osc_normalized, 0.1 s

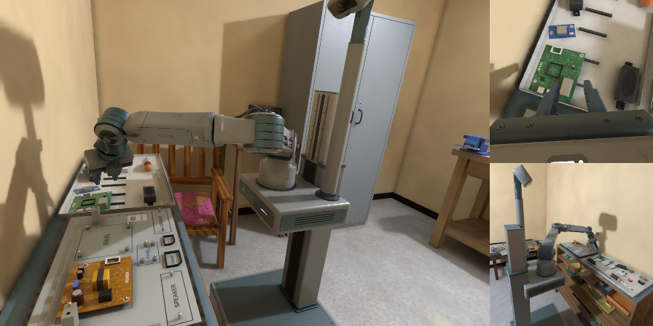R 658 52 108, 17 -58 -79, -93 -37 7, 38. Base. Camera 574 871 417, -38 -88 -30, -93 37 9

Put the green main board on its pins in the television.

[0.017, -0.007, -0.034, -0.014, 0.004, -0.086, 0.31, 0.000, 0.000, 0.000]
